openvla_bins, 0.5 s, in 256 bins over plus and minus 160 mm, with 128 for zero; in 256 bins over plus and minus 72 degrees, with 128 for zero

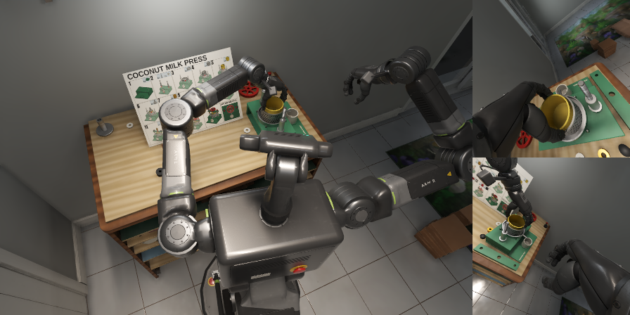R 379 -199 928, -1 56 83, -36 -78 52, 28, tips 15 25 124, 24 68 125, 7 68 125, -10 40 66, -22 40 59. L 143 -213 1122, -1 57 82, -84 44 -31, 75, tips 15 -4 125, 24 -94 126, 7 -93 126, -10 -43 56, -22 -42 51. Base. Camera 977, 1 -55 -83

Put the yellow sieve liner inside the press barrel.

128 128 128 128 128 128 74 128 128 128 128 128 128 128 128 128 128 128 128 128 128 128 128 131 131 128 128 128 160 128 128 128 128 128 128 128 128 128 128 128 128 128 128 128 128 128 128
